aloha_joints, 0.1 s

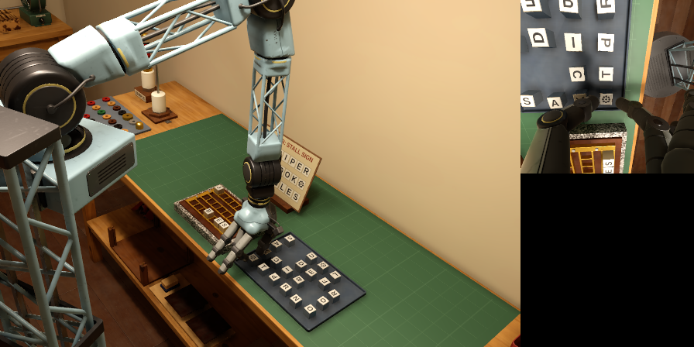R joints 31 68 -3 115 -79 -2 -105, 464 -266 52, -4 2 -100, -89 46 5, 28, tips 0 -27 176, 30 124 157, 0 25 179, -30 123 159. Torso joints 856. Camera -579 -743 1094, 76 34 -56, 44 -90 5
[0.538, 1.192, -0.044, 2.006, -1.387, -0.040, -1.832, 0.19, 0.000, -0.027, 0.176, 0.030, 0.124, 0.157, 0.000, 0.025, 0.179, -0.030, 0.123, 0.159, 0.856]

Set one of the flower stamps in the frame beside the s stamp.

[0.494, 1.220, -0.089, 1.988, -1.357, -0.084, -1.842, 0.19, 0.000, -0.027, 0.176, 0.030, 0.124, 0.157, 0.000, 0.024, 0.178, -0.030, 0.125, 0.157, 0.856]
